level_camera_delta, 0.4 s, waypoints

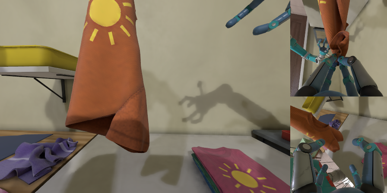R 186 -146 225, -72 62 31, 59 78 -19, 86, tips 0 -49 123, 50 0 123, 0 50 123, -50 0 123. L -86 -312 242, 73 65 23, -62 49 61, 1, tips 0 4 122, 8 0 127, 0 -10 125, -6 0 127. Base. Head 3 6. Camera 301, 0 10 99, 100 0 0

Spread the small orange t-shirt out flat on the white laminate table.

R519526493498503506501t500499500i500500500m500500500r500500500 L502494500500500499499t500475480i456500458m500541461r545500457 B500500500 E500501
